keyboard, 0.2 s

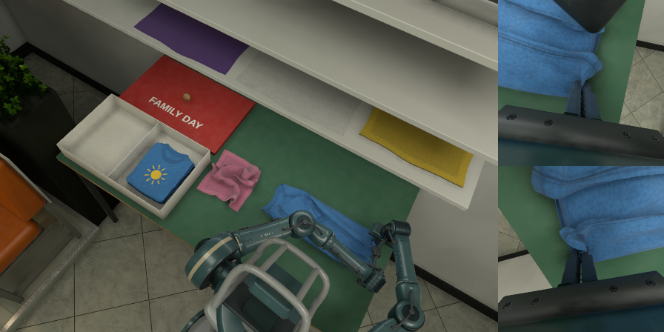R 580 1403 469, -1 99 15, -84 -9 53, 4. L 507 1402 351, 17 90 40, 84 8 -54, 4. Base. Camera 1420, 5 87 49, 100 -5 0

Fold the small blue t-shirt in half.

R> a1 r9 w1 x1 L> a1 r9 x1
